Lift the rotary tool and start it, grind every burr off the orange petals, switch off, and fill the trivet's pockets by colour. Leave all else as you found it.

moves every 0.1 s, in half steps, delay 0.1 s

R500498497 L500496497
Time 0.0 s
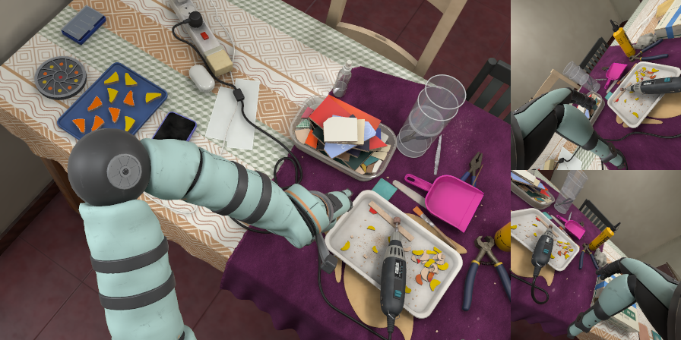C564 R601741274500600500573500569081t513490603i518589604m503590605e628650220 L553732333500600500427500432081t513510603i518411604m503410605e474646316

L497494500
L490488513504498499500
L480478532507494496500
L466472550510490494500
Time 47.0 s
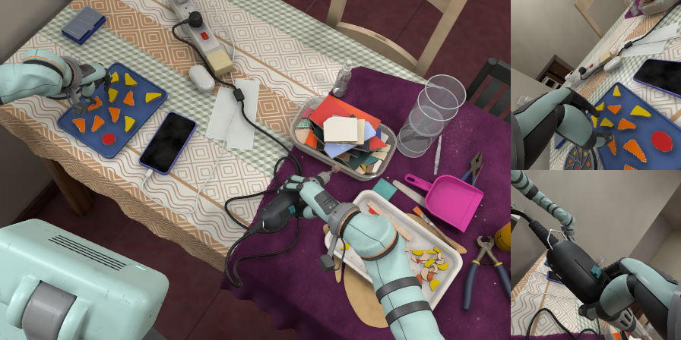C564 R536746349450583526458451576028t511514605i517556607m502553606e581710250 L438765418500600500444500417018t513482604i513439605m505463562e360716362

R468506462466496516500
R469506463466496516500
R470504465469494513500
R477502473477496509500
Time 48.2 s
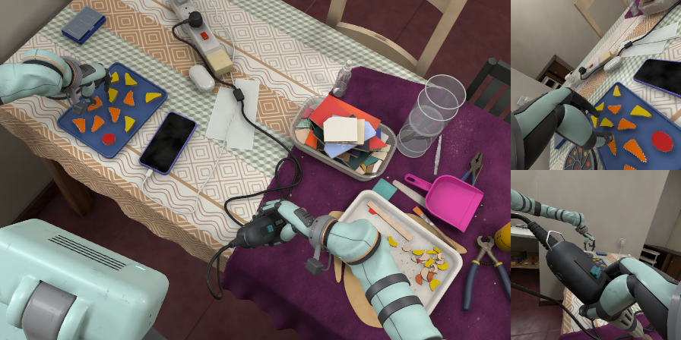C564 R525750337435575491460476589028t510514605i517556607m502553606e581705252 L438765418500600500444500417018t513482604i513439605m505463562e360716362

hold
hold
hold
Re500494506
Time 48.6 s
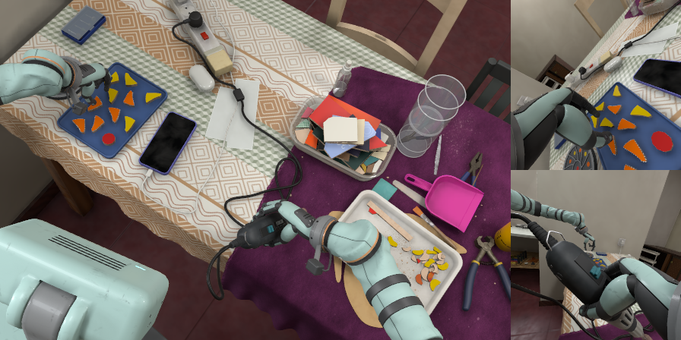C564 R525750336435576491460476589028t510514605i517556607m502553606e581705252 L438765418500600500444500417018t513482604i513439605m505463562e360716362

Re496474511
Re493460516
Re490454519
Re490458516
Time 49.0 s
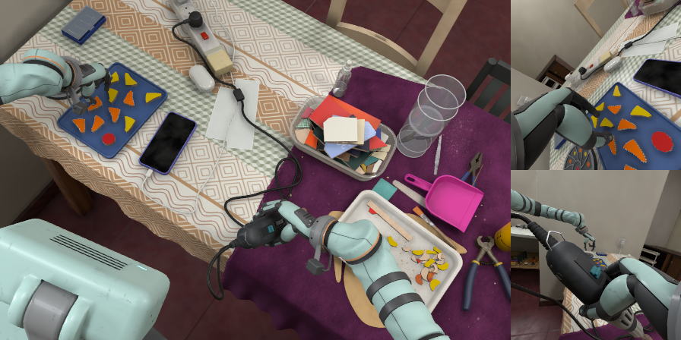C564 R525750336435575491460476589028t510514605i517556607m502553606e580697254 L439765418500600500444500417018t513482604i513439605m505463562e360716362

Re492470512
hold
hold
hold
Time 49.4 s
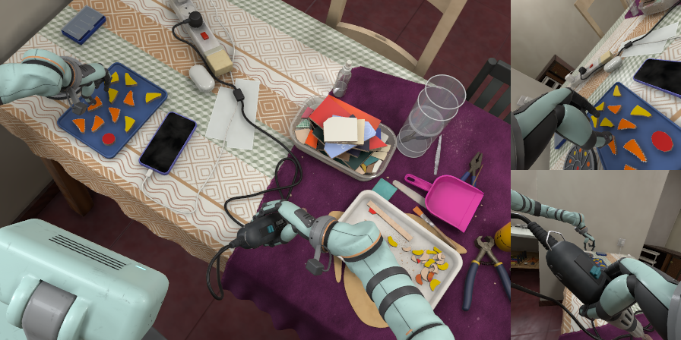C564 R525750336435576492461476589028t510514605i517556607m502553606e579694256 L438765418500600500444500417018t513482604i513439605m505463562e360715362

L498500494500510500500t500498500i500503500
L496506493500522500500t500493499i501508498m500500499
L492516491500536500500t500498500i500503500m500500501
L490524488500550500500i500499500m500500501e495534491
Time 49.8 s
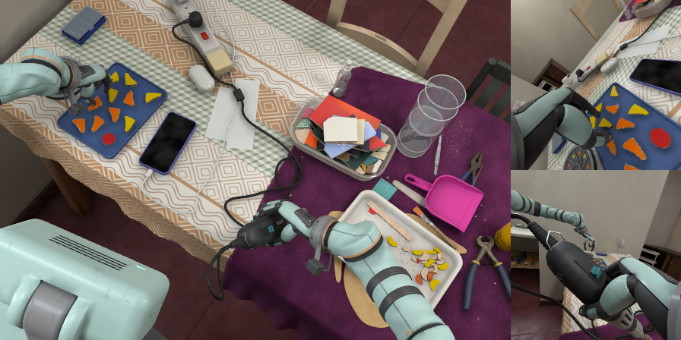C564 R525750336435575492461476589028t510514605i517556607m502553606e579694256 L438766418500600500437500422015t513480604i513442605m505464562e360716361

L490528488500556500500t500502501e499544493
L491530487500558500500i500498500e505544496
L491528487500560500500e510542499
L492526488500556500500e517544504
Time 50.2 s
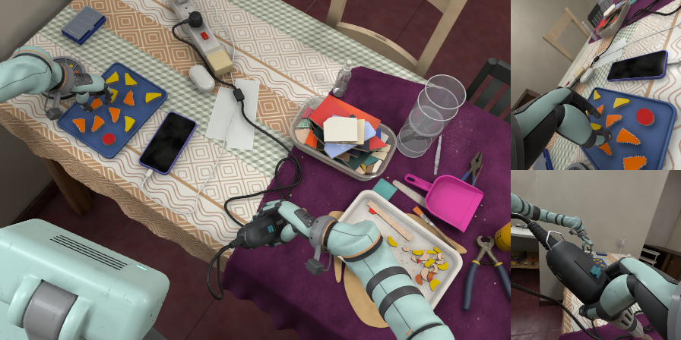C564 R525750336435576492461476589028t510514605i517556607m502553606e579694256 L436773416500600500412500453015t513480605i513442605m505464563e359724359

L494518490502542499500
L496510493500528500500
L498502494501514502500
L499498496
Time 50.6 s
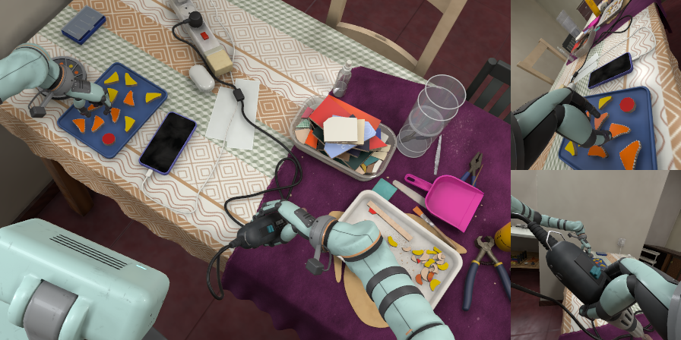C564 R525750336435576491461476589028t510514605i517556607m502553606e579694256 L435778414501600499401500484015t513480605i513441605m505464563e361731360

hold
hold
L499508498
L499522498
